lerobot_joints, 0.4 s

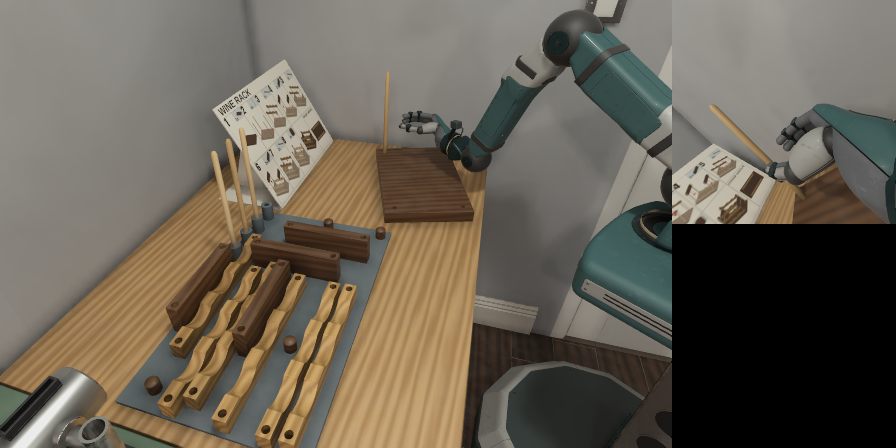R joints 3 52 107 -73 86, 745 -3 899, 83 55 1, 55 -83 10, 30, tips 16 24 124, 21 69 125, 5 69 125. Torso joints 527. Base. Camera -48 853 1403, 64 -48 -60, -62 -79 -3
{"j1.pos": 3.2, "j2.pos": 52.1, "j3.pos": 106.9, "j4.pos": -73.1, "j5.pos": 85.7, "grip.pos": 32, "thumb_x.pos": 15.5, "thumb_y.pos": 24.0, "thumb_z.pos": 124.2, "index_x.pos": 21.1, "index_y.pos": 69.3, "index_z.pos": 125.4, "middle_x.pos": 4.6, "middle_y.pos": 69.3, "middle_z.pos": 125.4, "t1.pos": 527.2, "forward.pos": 0.0, "left.pos": 0.0, "turn_left.pos": 0.0}

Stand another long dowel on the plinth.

{"j1.pos": 3.3, "j2.pos": 52.0, "j3.pos": 107.5, "j4.pos": -73.7, "j5.pos": 85.7, "grip.pos": 31, "thumb_x.pos": 15.4, "thumb_y.pos": 23.4, "thumb_z.pos": 123.9, "index_x.pos": 21.2, "index_y.pos": 69.6, "index_z.pos": 125.4, "middle_x.pos": 4.7, "middle_y.pos": 70.0, "middle_z.pos": 125.3, "t1.pos": 527.1, "forward.pos": 0.0, "left.pos": 0.0, "turn_left.pos": 0.0}
